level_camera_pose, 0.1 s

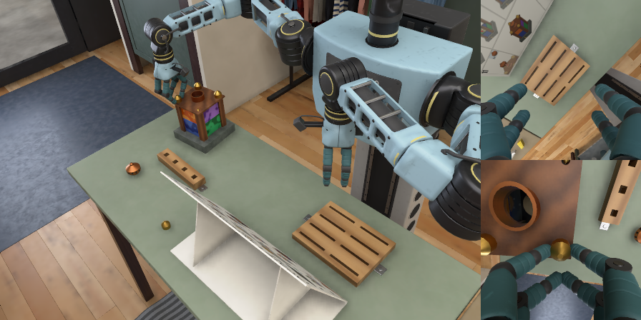R -288 730 1127, -1 100 1, -60 0 -80, 18, tips 18 -17 131, 19 17 131, -19 7 127, -19 -5 127. L 150 644 664, 1 100 0, 18 0 98, 79, tips 19 48 131, 19 -48 131, -19 -48 131, -19 48 131. Base. Camera 895, -6 67 74, 100 10 0
R428683532499600501440500420018t500500500i500500500m500500500r500500500 L538661416501600500518500598079t500500500i500500500m500500500r500500500 B500500500

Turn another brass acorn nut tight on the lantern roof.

R428682532499600501437500423003t500508498i500488495m500495497r500505497 L538661416500600500518500598080m500499500r500501500
